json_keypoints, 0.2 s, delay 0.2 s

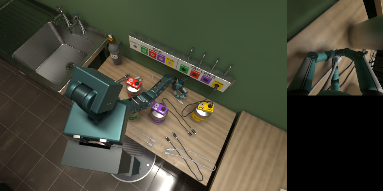R 459 -408 44, -39 -57 -72, -92 18 35, 10, tips 0 -9 148, 12 7 149, -15 9 150. Base. Camera -132 -202 1293, 40 8 -91, 15 -99 -2
{"arm": {"points": [505.0, -339.0, 131.0, 472.7, -410.6, 39.0, 444.7, -405.3, 49.8], "thumb": [0.0, -8.8, 148.1], "index": [12.1, 7.0, 149.0], "middle": [-15.5, 8.9, 150.2]}, "base": [0.0, 0.0, 0.000]}

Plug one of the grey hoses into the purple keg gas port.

{"arm": {"points": [500.1, -340.8, 150.8, 482.6, -407.3, 47.7, 425.6, -394.4, 67.5], "thumb": [-2.0, 23.2, 121.2], "index": [-27.0, -13.1, 109.0], "middle": [28.5, -19.1, 98.2]}}
